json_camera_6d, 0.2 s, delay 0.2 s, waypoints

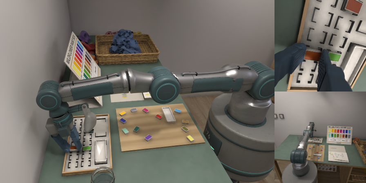R -233 211 817, 19 80 56, 97 -24 1, 28. Base. Camera 671, 4 -83 -55
{"arm": {"position": [-0.233, 0.211, 0.817], "rotation": [-0.144, -0.546, 0.825, 0.972, -0.236, 0.013], "gripper": 0.028}, "base": [0.000, 0.000, 0.000]}

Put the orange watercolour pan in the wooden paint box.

{"arm": {"position": [-0.232, 0.216, 0.821], "rotation": [-0.144, -0.546, 0.825, 0.971, -0.237, 0.013], "gripper": 0.025}, "base": [0.000, 0.000, 0.001]}
